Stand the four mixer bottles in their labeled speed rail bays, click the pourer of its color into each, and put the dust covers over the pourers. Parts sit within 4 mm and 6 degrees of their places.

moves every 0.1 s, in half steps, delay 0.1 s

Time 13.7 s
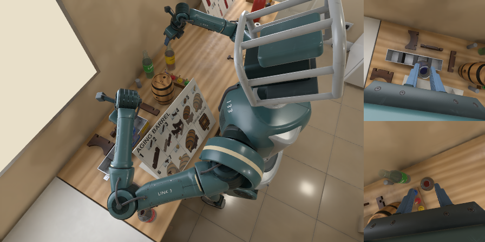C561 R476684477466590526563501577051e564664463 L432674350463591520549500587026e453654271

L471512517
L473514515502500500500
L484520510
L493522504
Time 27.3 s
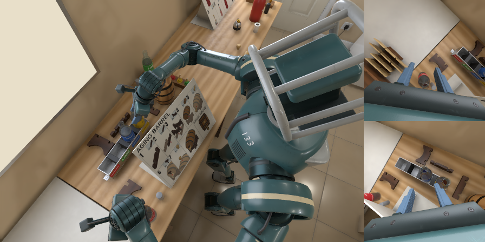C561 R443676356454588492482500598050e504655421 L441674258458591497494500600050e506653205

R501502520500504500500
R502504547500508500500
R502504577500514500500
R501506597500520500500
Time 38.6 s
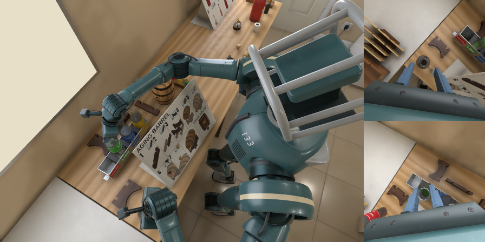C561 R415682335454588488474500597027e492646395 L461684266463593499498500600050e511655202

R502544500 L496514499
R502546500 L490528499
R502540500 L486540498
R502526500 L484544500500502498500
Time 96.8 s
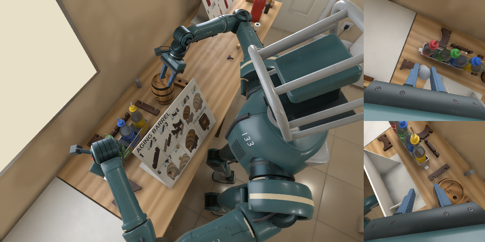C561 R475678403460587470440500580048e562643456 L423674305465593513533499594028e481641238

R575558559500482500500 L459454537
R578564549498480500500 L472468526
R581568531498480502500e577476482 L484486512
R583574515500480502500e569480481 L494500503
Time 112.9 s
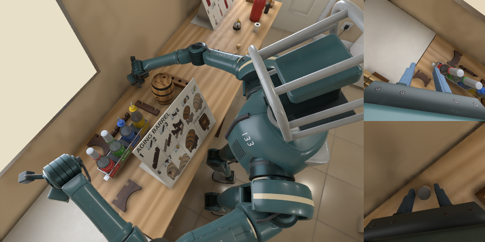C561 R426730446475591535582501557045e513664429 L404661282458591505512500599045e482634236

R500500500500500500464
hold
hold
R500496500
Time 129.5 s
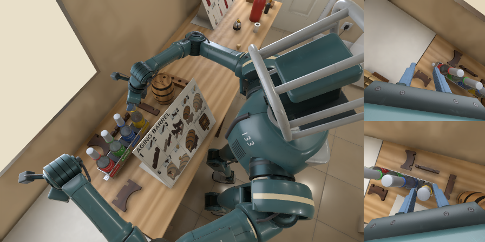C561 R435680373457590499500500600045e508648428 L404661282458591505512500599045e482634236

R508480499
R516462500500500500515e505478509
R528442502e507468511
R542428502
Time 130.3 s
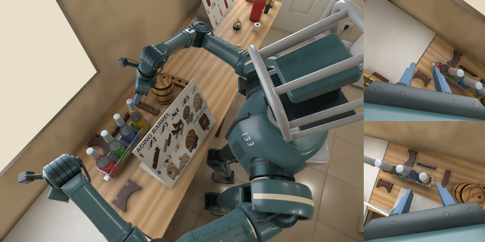C561 R449661373456590499500501600060e511639432 L404661282458591505512500599045e482634236

R570468502
R550478501
R526492500
hold
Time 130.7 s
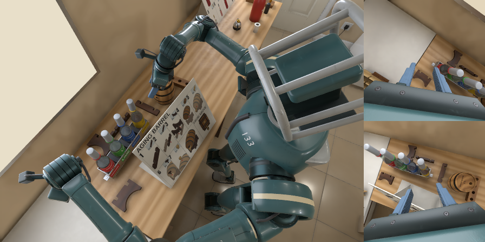C561 R464654373456590499500501600060e516636436 L405661282458591505512500599045e482634236

hold
R500500500
hold
hold
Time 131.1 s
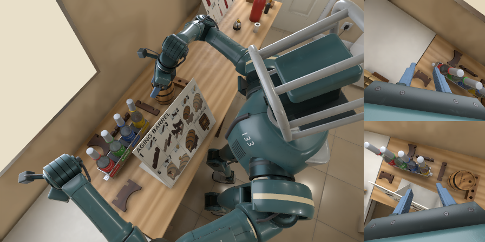C561 R465653373457590499500501600060e516636436 L404661282458591505512500599045e482634236

hold
hold
hold
hold
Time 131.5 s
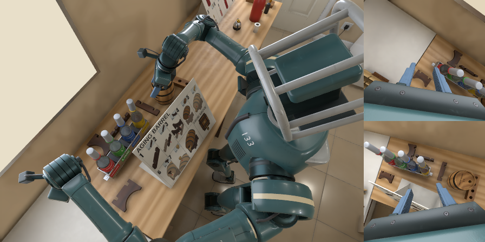C561 R466653373457590499500501600060e516636436 L404661282458591505512500599045e482634236

done
